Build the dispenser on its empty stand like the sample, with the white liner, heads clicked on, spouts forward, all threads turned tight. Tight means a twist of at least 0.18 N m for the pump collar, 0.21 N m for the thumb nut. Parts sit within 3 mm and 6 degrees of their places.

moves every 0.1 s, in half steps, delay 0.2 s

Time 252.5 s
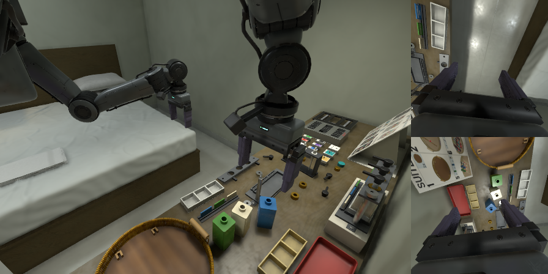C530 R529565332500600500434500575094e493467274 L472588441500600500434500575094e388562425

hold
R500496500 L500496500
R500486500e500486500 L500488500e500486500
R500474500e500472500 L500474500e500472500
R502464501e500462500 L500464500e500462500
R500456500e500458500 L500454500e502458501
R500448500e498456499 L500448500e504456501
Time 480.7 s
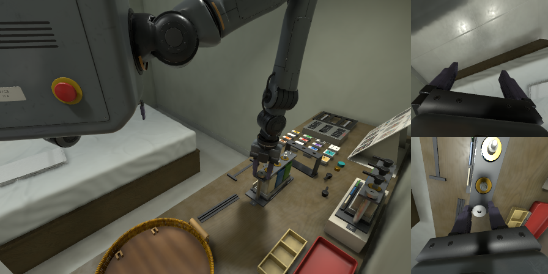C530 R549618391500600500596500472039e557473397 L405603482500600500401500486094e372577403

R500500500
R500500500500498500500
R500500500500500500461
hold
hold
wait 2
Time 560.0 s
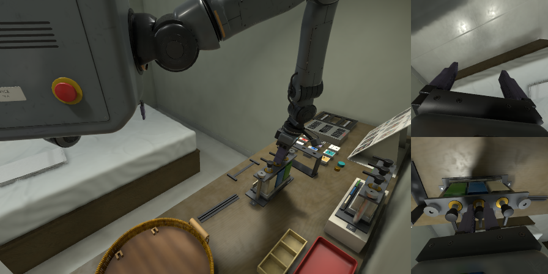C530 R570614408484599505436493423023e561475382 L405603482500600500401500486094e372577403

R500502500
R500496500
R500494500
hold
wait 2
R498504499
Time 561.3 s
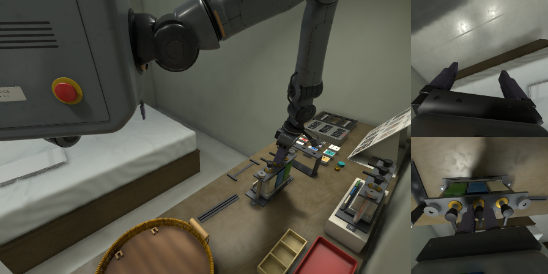C530 R570614408484599505436494424036e561475382 L405603482500600500401500486094e372577403

hold
hold
R500462500500500500507
R499424502500500500532
R498412506
R490418511
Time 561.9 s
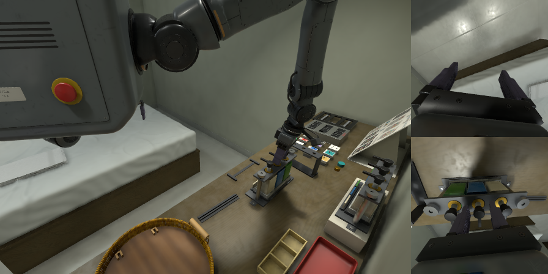C530 R570609408485599505436494424052e558467380 L405603482500600500401500486094e372577403

R479422522
R471426532
R467430537
R467436537e465458496
R481462523e478474501
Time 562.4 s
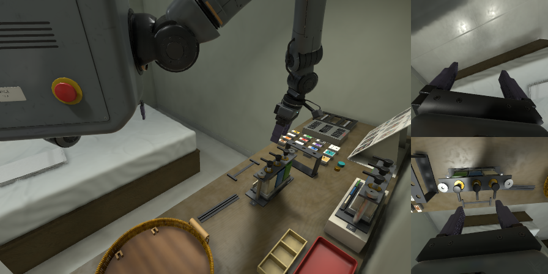C530 R564584415485599505436494424071e547451376 L405603482500600500401500486094e372577403

hold
R500500500
hold
hold
hold
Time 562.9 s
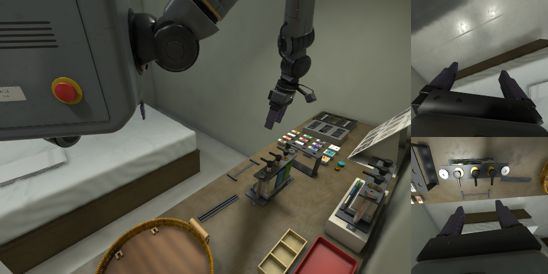C530 R561580418484599505436494424071e545448376 L405603482500600500401500486094e372577403

hold
hold
hold
hold
hold
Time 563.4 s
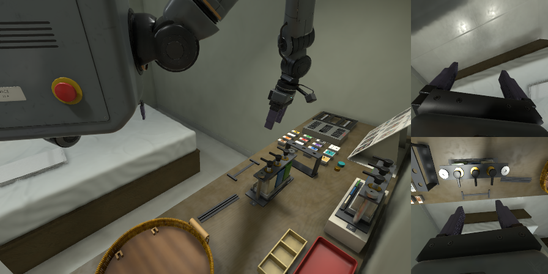C530 R561580418484599505436494424071e545448376 L405603482500600500401500486094e372577403

hold
hold
hold
hold
hold
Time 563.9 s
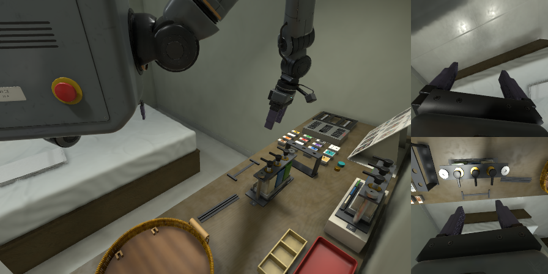C530 R561580418484599505436494424071e545448376 L405603482500600500401500486094e372577403

done
